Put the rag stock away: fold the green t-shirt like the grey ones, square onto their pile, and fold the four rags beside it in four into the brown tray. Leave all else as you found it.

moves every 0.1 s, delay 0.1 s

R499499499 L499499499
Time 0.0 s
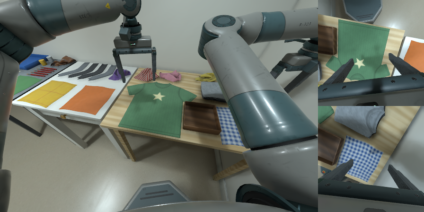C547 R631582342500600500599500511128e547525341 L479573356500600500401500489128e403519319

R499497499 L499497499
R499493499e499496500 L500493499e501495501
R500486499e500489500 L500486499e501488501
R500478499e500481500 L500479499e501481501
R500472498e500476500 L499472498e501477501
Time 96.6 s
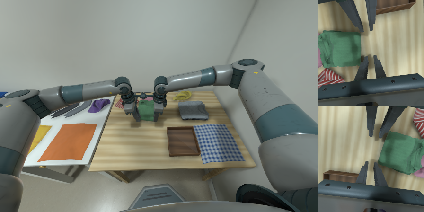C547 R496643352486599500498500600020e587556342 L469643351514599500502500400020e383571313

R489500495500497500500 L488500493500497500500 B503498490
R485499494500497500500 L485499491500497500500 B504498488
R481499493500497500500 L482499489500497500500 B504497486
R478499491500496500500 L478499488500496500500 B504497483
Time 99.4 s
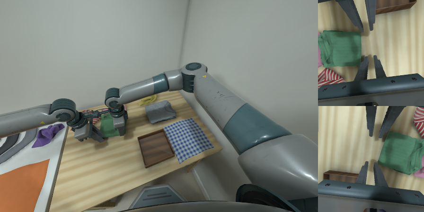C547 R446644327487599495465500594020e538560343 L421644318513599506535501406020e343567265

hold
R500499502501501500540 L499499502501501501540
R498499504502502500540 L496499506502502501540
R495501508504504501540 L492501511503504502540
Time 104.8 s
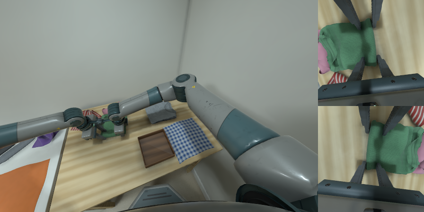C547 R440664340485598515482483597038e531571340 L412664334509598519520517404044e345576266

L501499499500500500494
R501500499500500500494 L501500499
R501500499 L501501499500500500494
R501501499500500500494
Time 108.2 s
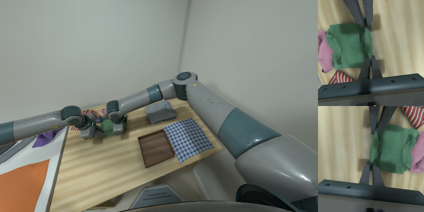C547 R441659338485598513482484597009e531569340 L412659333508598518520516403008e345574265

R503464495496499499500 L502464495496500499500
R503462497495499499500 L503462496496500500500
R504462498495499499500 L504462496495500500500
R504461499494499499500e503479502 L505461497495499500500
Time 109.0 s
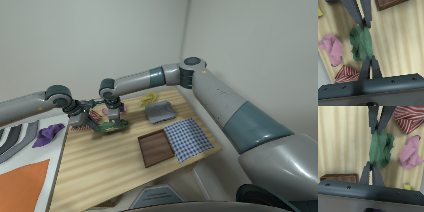C547 R442634337487599502479495598009e535555342 L414634331510599509522507403008e344564268

R508464503497496499500 L508464501495497498500
R509466506497495499500 L510465503495496498500
R510466509498494499500 L511466505495495498500
R512467513498493499500 L514467506495493499500
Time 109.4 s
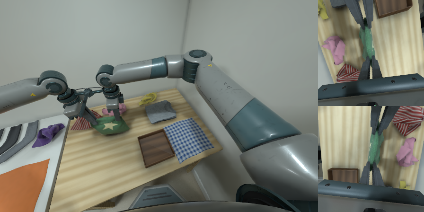C547 R445622339488599498474499596009e537548343 L416622332512599504526501403008e345559271

R513467515499492499500 L515467507496492499500
R514469516499492500500 L516469508496492499500
R513471516500492500500 L516471508496492499500
R512476514500492500500 L515476507496493499500
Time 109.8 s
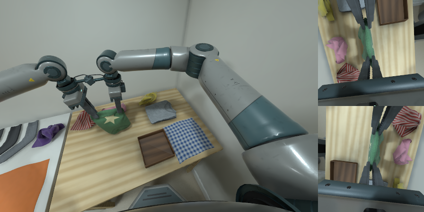C547 R448612344489599495465501594009e540543343 L421611334513599500534495406008e349555278

R510480512500493500500 L513480506497494500500
R508486509500495500497e502493500 L509486504498495500500
R506490507500497500500e501495500 L507490502
R504494503e499497500 L504494501
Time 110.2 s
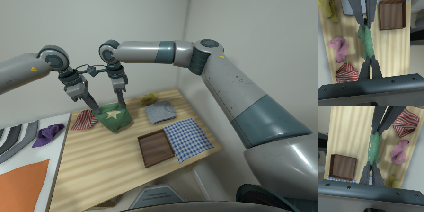C547 R451606348490599494458501591009e543541343 L425605336514599497541492409008e352552283

L502497500500499500500
hold
hold
hold
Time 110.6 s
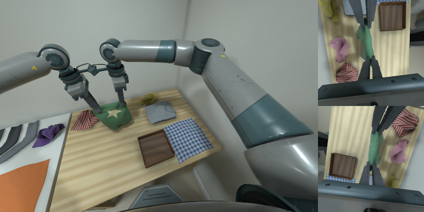C547 R452605349490599494458501591009e544540343 L425605337514599497542492410008e352552284

R501499499500499500500
hold
hold
hold
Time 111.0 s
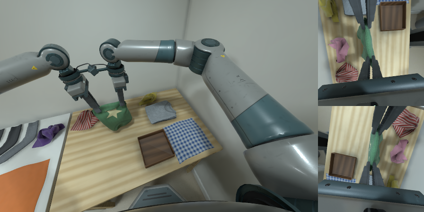C547 R452605349490599494457501590009e543540343 L425605337514599497542492410008e352552284

R502499499
hold
hold
hold
hold
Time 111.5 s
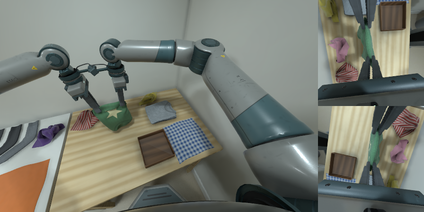C547 R452605349490599494457501590009e544540343 L425605337514599497542492410008e352552284

hold
hold
hold
hold
hold
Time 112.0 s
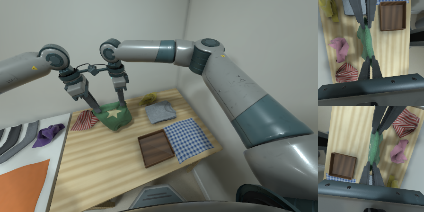C547 R452605349490599494457501590009e544540343 L425605337514599497542492410008e352552284

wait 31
R503498501500499500500 L504498500499499500500
R505497503500497500500 L507498501499497499500
R508496508500495500500 L512497503499495499500
R511495512500492500500 L516496504498492498500
R515494516499490500500 L522494506498490498500
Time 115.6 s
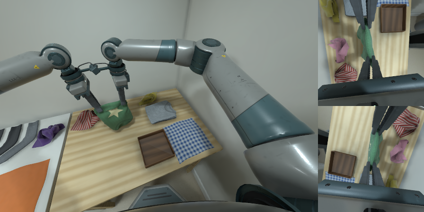C547 R453605351490599493454501589009e544540343 L428605338515599497545490411008e353552285

R519493520499487500500 L526493509497488497500
R522493523499486500500 L531492511497486496500
R524492525499484500500 L534492512497484496500e518495522
R525492526499484499500 L536492512497484496500
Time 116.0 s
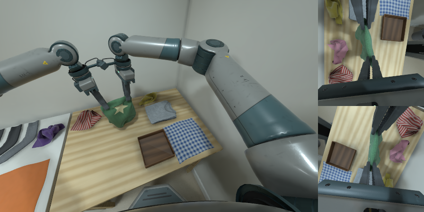C547 R459603358491599491442502581009e547541344 L436603341519598496557485419008e357552291

R525492525499483499500 L537492513497484496500
R525492525500484499500 L537493513497484496497
R525493524500484500500e504498501 L537493513497484496500
R526494524500484500500e506497500 L538494513497484496500
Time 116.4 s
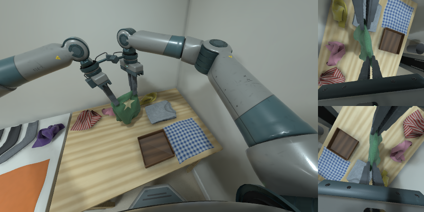C547 R467600367494599488427504568008e550541344 L448600346524597496570480432007e363550298

R526494523500484500500 L538494513497484495500
R526495523500484499500 L539495514497484495500
R527495522500484499500 L539495514497485495500
R527496522500484499500 L539496514497485496500
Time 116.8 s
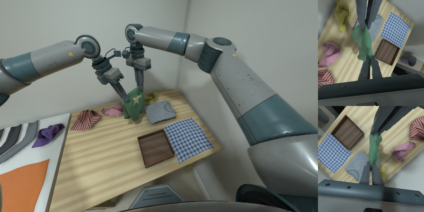C547 R475598375497599487416505553008e553539344 L461598350530595497580473447007e370549305

R528497521501484499500 L539497514497485496500
R528498520501484500500 L540498514497485496500
R528498519501485500500 L540498514497485495500e525501518
R528499518501485500500 L541499514497485495500e525499517
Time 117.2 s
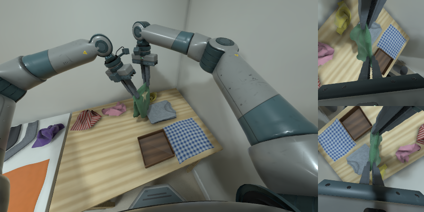C547 R485598383500599486407505537008e555540344 L474598356535594499587467462007e378549311

R528499518501485499500 L541499515497485495500
R528499518501484498500 L542499515498485495500
R528499518501484498500 L543499515499484495500
R528500518501484498500 L543500515500484494500
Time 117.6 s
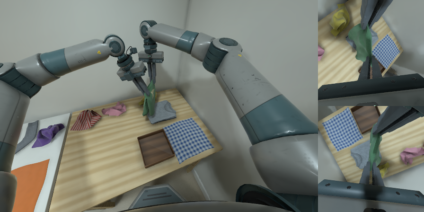C547 R494598389503599487402506520008e558540344 L488598361540592502590462479007e387549317

R529500517501485498500e502497500 L543500516500485494500
R529501517501485497500 L544500516500485494500
R529500517502485497500 L544500516500485494500
R529500517501485497500 L545500516501485494500
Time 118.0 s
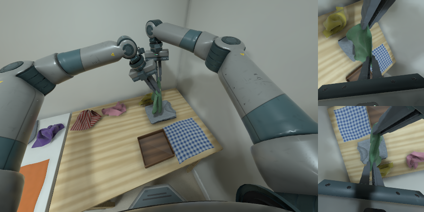C547 R503598396508599489400508502008e560539344 L502598367545589509590456496007e396550322

R529500516501485497500 L544501516501486494500
R529501515501485496500 L544501516501486494500
R529501513501486496500 L543501516501486494500
R530502512501486496500 L543501515501487494500
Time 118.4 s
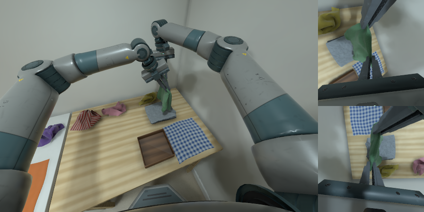C547 R513599401513599492402512485008e562539344 L517599373548586517586450510007e406551326

R530502511500487496500 L542502514501487495500
R529504510501488496500 L540504513502488495500
R527505509501489496500 L537505512502489495500
R523506507501491496500 L531506510502491496500
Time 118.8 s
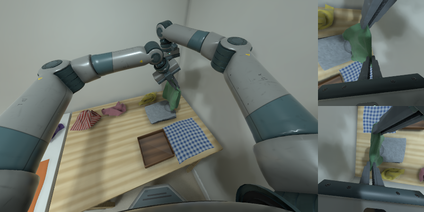C547 R523600406519598495406517470008e565539344 L531600378550583525581445522007e418552329

R519506506501493497500e504501500 L525506509502493497500
R513504503501495498500 L518504506501495498500
R509502502501496498500 L512503503501496498500
L506501501
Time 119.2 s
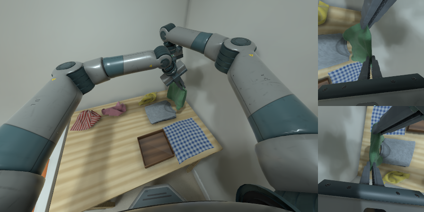C547 R529603408522597497409520463008e568540344 L540602381550581530577442527007e426554331

hold
R500499499
hold
hold
hold
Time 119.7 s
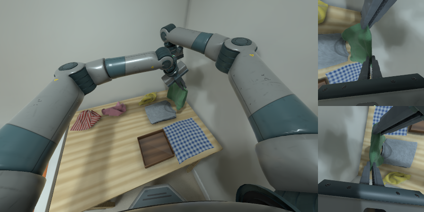C547 R530603408523597498410521462008e569539344 L541603382550580531576441528007e427555331

R499499498
R498499497 L498498498
hold
hold
L499499498
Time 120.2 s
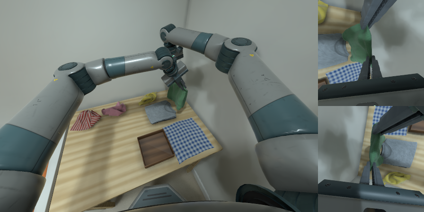C547 R530603408523597498410521462008e569540344 L541603381550580531576441528007e427555331

hold
hold
hold
hold
hold
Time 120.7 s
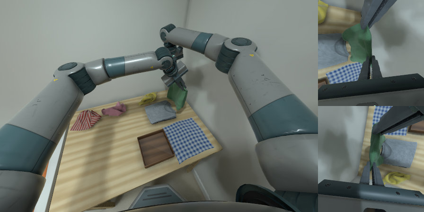C547 R530603408523597498410521462008e569540344 L541603381550580531576441528007e427555331

R499501499 L499501498
R499504499 L499504498
R499509499 L499509498
R499513498 L499513499
R498516498 L498517498
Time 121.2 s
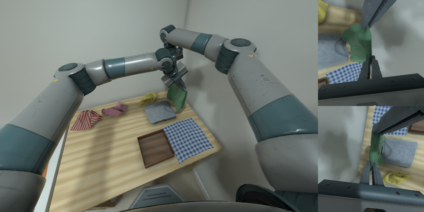C547 R530604408523597498410521462008e569540344 L540604381550580531576441528007e427556331

R496518498501499501500 L497518498e497511499
R492516496 L492517496500500500500
R486513493 L487514494499500501500
R479511490500500500500 L480511490499500502500
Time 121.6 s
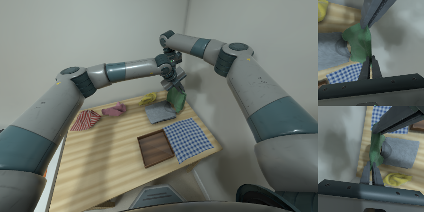C547 R529610408523597498410520462008e569544344 L540610381550580531576441528007e426559331

R474509488 L475509488499500502500
R473508488 L473508487498500503500
R473508488 L473508488498500503500
R475508488501499499500 L475508489498500503500
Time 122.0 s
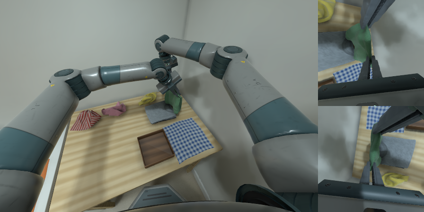C547 R521614405523597498410520462008e566546345 L532614378548582530578444528007e419560329

R476509488501499498500 L475509489498499503500
R476509489e477503500 L476510489498499503500
R477510489501500498500e477505500 L477510489499500503500
R478511490501500498500e476506500 L478511489499500503500
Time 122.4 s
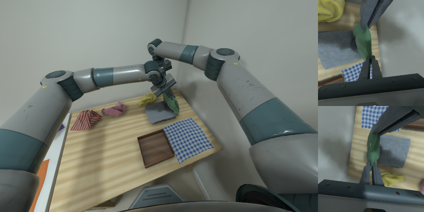C547 R513618402524597499410522462008e560548345 L524618375545584529579447530007e413561328

R479512489501500498500 L479512490
R480514490501500498500 L480514490499499502500
R481515490501500497500 L480516490499499502500e484506494
R481516490 L481517489e485506494
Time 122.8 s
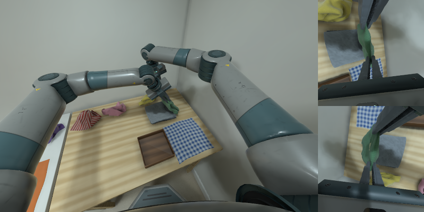C547 R506622399527596500411525462008e554550345 L517622372543586529581449530007e407562326

R481517490500499497500 L480518490500500502500
R481518490500499498500 L481518490500500502500
R482518490500499498500 L482519491
R482518491501500498500 L483518491499500502500
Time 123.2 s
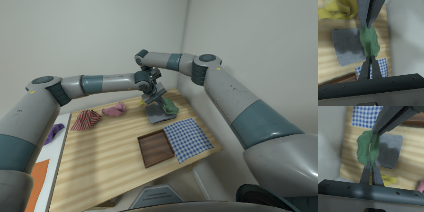C547 R499628396530595500412528462008e547554344 L510628369541587529582451530007e401564324

R483518491501500497500 L483518491499499502500
R483518491501500497500 L483518491499499503500
R483518491501499496500 L483519490499499503500
R483519491502499496500 L483519491499500503500
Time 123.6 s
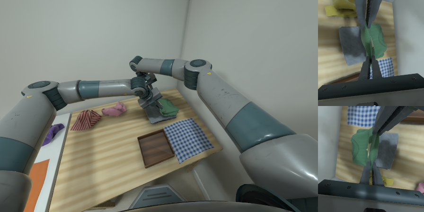C547 R493635393533594501413531463008e539558343 L504635366539588528583453531007e397568321

R484518491502499496500 L483519491499500503500
R485518491502499497500 L484519491499500503500e492506495
R485519491502499497500 L485519492499500503500
R486519492 L486519492
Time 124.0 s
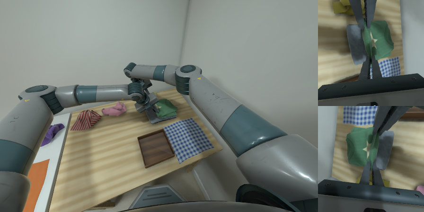C547 R487641390537593502414535462008e531563341 L498642363536589527584456531007e394571319

R486518493501500499500 L487518492
R488516493 L488516493
R491513494 L490513495
R494509495 L493510496
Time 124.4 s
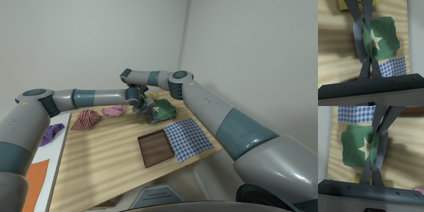C547 R482648388539592503415537463008e525567338 L493648361535590527585458531007e390573317

R497506497 L497506497
R499503498 L499504497
hold
hold
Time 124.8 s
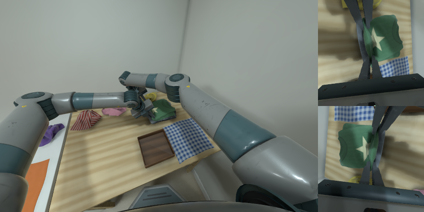C547 R480651387539592503415537463008e522569337 L491651360535590527585458531007e389575316

hold
hold
R501499499500500501524 L500499499500500500525
L500498499
R501497498 L500497499
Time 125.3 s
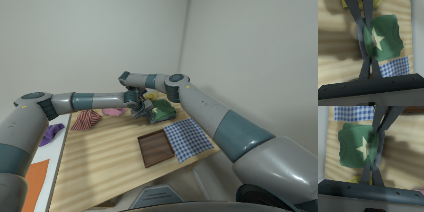C547 R480651387539592503415538463012e522569337 L491651360535590527585457531011e388576315

R501496498 L501495500500499501500
hold
R501497499 L501496499
hold
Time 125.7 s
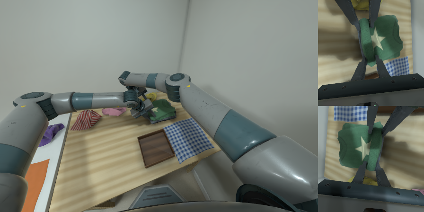C547 R480650387538592503415537463032e523569337 L491650360535590527585458532032e389575316

hold
hold
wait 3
R503499498 L502500500
L503500500
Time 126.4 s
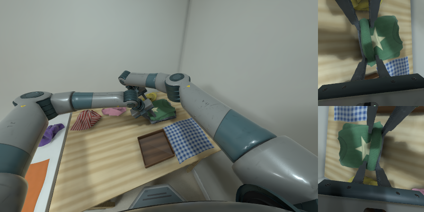C547 R480650387538592503415537463032e522569337 L491650360534590527585458532032e389575316

R503498499
Re494498499
hold
hold
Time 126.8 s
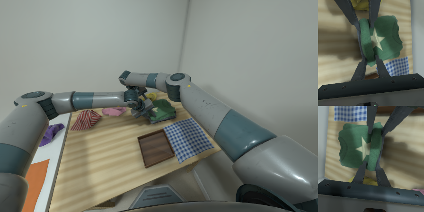C547 R480650387538592503415537463032e523568337 L491650361534590527585458532032e389575316

hold
R500499497500500500500 L499498498
R497499496 L496498497
R492497494 L491497495e492495496
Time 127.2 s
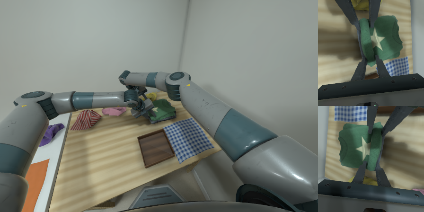C547 R480650387539592503415537463032e523567337 L491650360534590527585458532032e389575316

R488495493 L487495494500501500500
R483493491499500500500 L483493492
R479491490 L480490489
R476487489499500502500 L477486487499500502500
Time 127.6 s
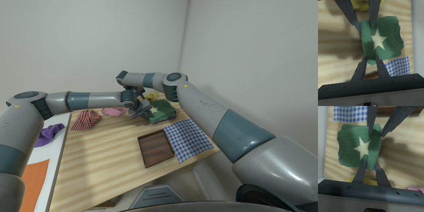C547 R476649386539592503415537463032e519567336 L487649359534590527585458531032e385573314

R475482489499500503500 L475482486498500503500
R477479490499501504500 L476480485498500505500
R480477492499502504500 L477478485498502505500e485479492
R483476493499505504500 L479477484498504506500e488476494
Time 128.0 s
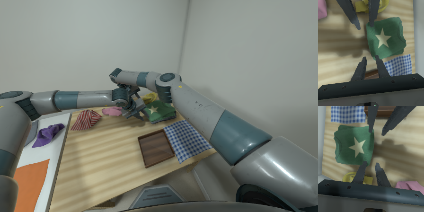C547 R468644383536593501414534462032e512566333 L479644355532591526586461532032e378569310

R486475494499507504500 L480476483497506506500e489476494
R488476494499508504500 L483476482497507506500e491476495
R491477495499508504500 L485477483498508506500
R494479497499508503500 L488480485498508506500
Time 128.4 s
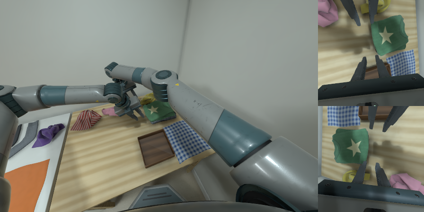C547 R462636381532595498410530468032e508562331 L472636349527594522590467528032e374561308

R497482498499508503500 L492483487498507505500
R499487498499506502500 L495487490498505504500
R501490498500504501500 L497491492499504502500
L499494495
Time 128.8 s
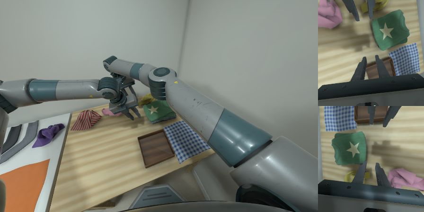C547 R459630381528596494406526476032e506559330 L468630345524596518594473521032e372555307

R502496498500501500500
hold
R502499498
hold
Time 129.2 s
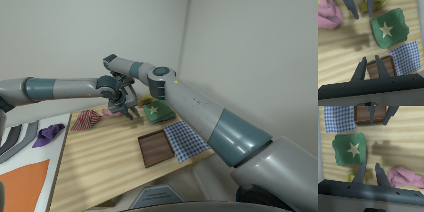C547 R459629381528596493406526478032e505558330 L467629344523596517595474519032e372554306

hold
R506500498501500501500 L501499498500501501500
R509500498 L500499497500503501500
R517501500501500503500 L499498495500505502500
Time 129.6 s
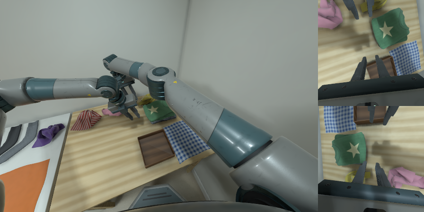C547 R459629381528596493406526478032e506558330 L467629344523596517595474519032e372554306

R522502501500499504500 L498497494499507503500
R530504502501499505500 L497496491499510504500
R535505501501499505500e554500522 L496496489499513504500
R539506502501499506500 L495496487499515505500
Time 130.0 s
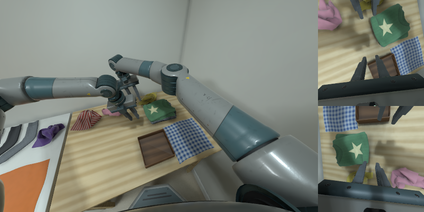C547 R466630382525597495405523477032e520558337 L466628342522597515597477511032e372553306

R541506502501499506500 L494496486499516505500
R541507502500499506500 L494496487499517505500e500491500
R541507503501498506500 L495497486499518505500
R539507503501498505500 L495497487499518505500
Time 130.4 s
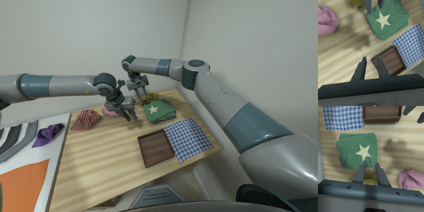C547 R479632383518598497404517476032e541558343 L464627338519598510598482494032e371551306

R537507502501498505500 L495497486499518505500
R536507502501499504500 L495498486500518505500
R535507501501499503500 L494498486500518506500
R535507501501498503500 L494499486500518506500
